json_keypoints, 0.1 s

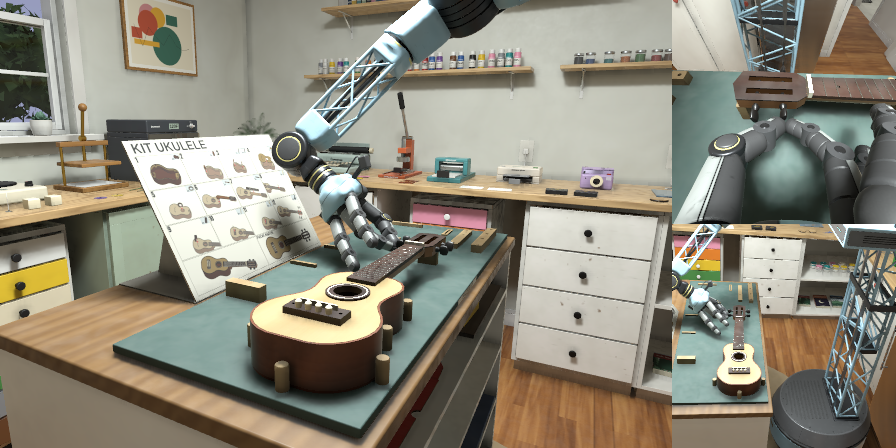R 589 57 69, -82 4 -58, 5 100 0, 0, tips 0 -9 176, 30 110 168, 0 11 178, -30 110 168. Base. Camera 256 908 307, 46 -86 -22, -88 -47 1
{"arm": {"points": [686.6, 52.3, 138.3, 588.2, 47.3, 69.1, 589.2, 67.3, 69.1], "thumb": [0.0, -9.5, 175.7], "index": [30.3, 110.5, 167.7], "middle": [0.0, 10.7, 177.8], "ring": [-30.3, 110.3, 168.2]}, "base": [0.0, 0.0, 0.000]}

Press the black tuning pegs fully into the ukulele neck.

{"arm": {"points": [686.1, 52.2, 138.0, 587.7, 47.7, 68.7, 588.8, 67.6, 68.8], "thumb": [0.0, -7.4, 174.4], "index": [30.3, 111.4, 167.2], "middle": [0.0, 7.2, 176.2], "ring": [-30.3, 110.4, 167.7]}}
